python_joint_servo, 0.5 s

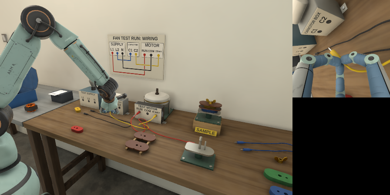R joints 34 17 119 73 46 60, 452 -132 75, 51 40 -76, -70 -33 -64, 2, tips 0 -9 129, 9 2 133, -9 2 134. Torso joints 149. Base. Camera -275 -717 489, 85 41 -34, 44 -90 1
arm.servo_j([0.592, 0.303, 2.075, 1.267, 0.811, 1.054])
arm.gripper.move(0.002)
arm.move_thumb(0.000, -0.009, 0.129)
arm.move_index(0.009, 0.002, 0.133)
arm.move_middle(-0.009, 0.002, 0.134)
torso.move(0.149)
base.move(0.000, 0.000, 0.000)

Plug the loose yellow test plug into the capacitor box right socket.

arm.servo_j([0.403, 0.263, 2.207, 1.958, 0.460, 0.960])
arm.gripper.move(0.000)
arm.move_thumb(0.000, -0.004, 0.127)
arm.move_index(-0.006, -0.003, 0.122)
arm.move_middle(0.007, -0.004, 0.122)
